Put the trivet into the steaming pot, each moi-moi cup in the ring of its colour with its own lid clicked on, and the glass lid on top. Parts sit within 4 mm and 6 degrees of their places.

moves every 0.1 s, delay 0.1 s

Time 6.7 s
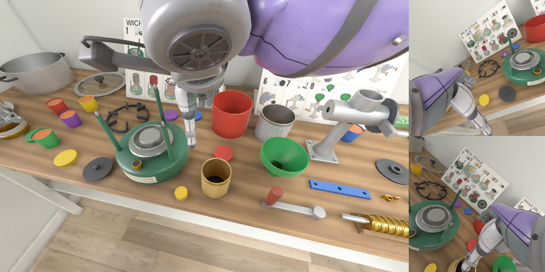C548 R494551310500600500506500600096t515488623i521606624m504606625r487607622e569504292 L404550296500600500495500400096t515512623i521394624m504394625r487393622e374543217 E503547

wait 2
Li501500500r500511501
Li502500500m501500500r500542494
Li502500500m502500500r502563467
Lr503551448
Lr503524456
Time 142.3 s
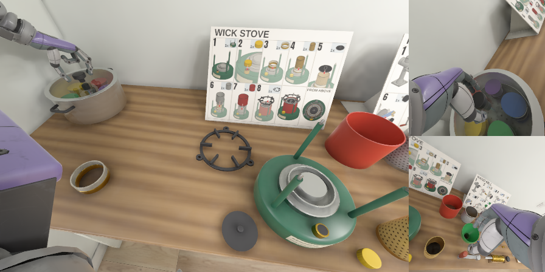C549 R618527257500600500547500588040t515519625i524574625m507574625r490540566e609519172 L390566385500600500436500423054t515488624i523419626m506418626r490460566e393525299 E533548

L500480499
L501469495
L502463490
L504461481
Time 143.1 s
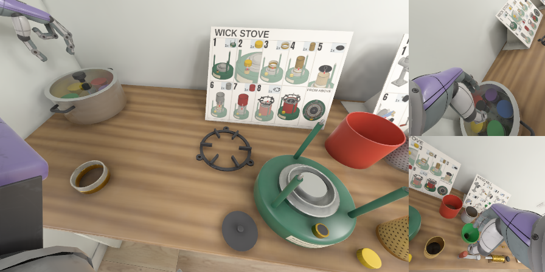C549 R618527257500600500547500588040t515519625i524574625m507574625r490540566e609519172 L392543372499600501436500423054t515488624i523419626m506418626r490460566e387516288 E533548

L505495478499500499500
L503499488
hold
hold
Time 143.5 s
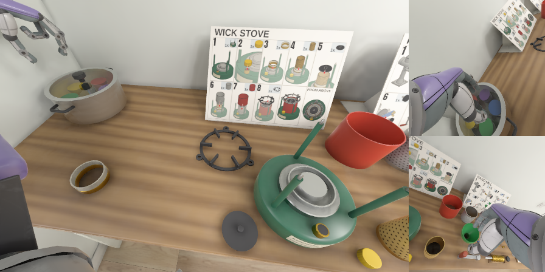C549 R618527257500600500547500588040t515519625i524574625m507574625r490540566e609519172 L394541364500600500436500423054t515488624i523419626m506418626r490460566e382512277 E533548

hold
hold
hold
hold
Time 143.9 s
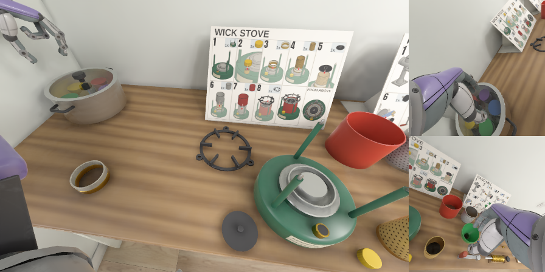C549 R618527257500600500547500588040t515519625i524574625m507574625r490540566e609519172 L394541364500600500436500423054t515488624i523419626m506418626r490460566e382512277 E533548

hold
hold
hold
hold
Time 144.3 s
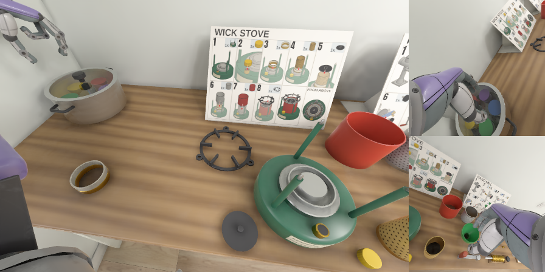C549 R618527257500600500547500588040t515519625i524574625m507574625r490540566e609519172 L394541364500600500436500423054t515488624i523419626m506418626r490460566e382512277 E533548

done
